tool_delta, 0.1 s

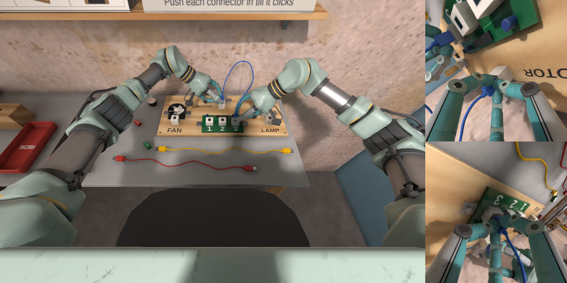R 98 463 442, -63 78 4, -78 -63 -2, 5, tips 0 -4 144, 14 6 145, -12 5 146. L 27 471 540, 71 70 -2, -70 71 -2, 5, tips 0 3 142, 13 -5 145, -14 -5 145. Base. Head 0 54. Camera 520, 0 82 58, 100 0 0

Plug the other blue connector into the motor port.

R500501499500500500495t500501500i489497495m511497495 L501499498500500500495t500496497i492503496m509503496 B500500500 E499499
